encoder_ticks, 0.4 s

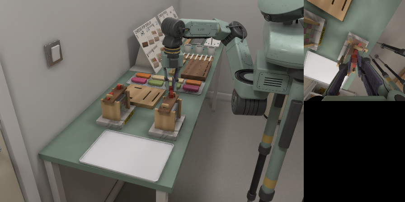R joints 77 115 -58 124 -51 100 122, 540 -24 191, 0 0 -100, -90 -43 0, 15. Torso joints 618. Base. Camera 287 972 694, 28 -83 -49, -95 -32 0
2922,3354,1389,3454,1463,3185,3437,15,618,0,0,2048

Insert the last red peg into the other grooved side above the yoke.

2867,3368,1348,3492,1452,3123,3781,10,618,0,0,2048
